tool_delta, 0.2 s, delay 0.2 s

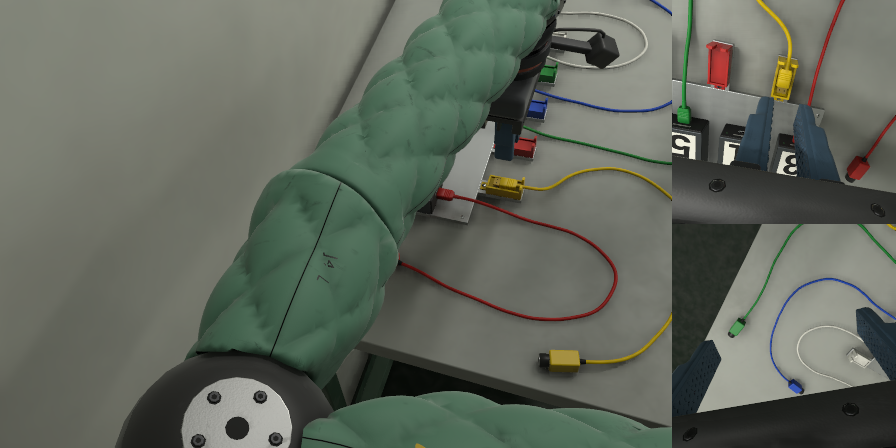R 397 503 693, 0 100 0, -91 0 -41, 110. L 109 632 566, 0 100 0, -36 0 -93, 18. Camera 730, -11 80 59, 99 14 0

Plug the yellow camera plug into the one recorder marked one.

R500500500500500500500 L507500551501499499500
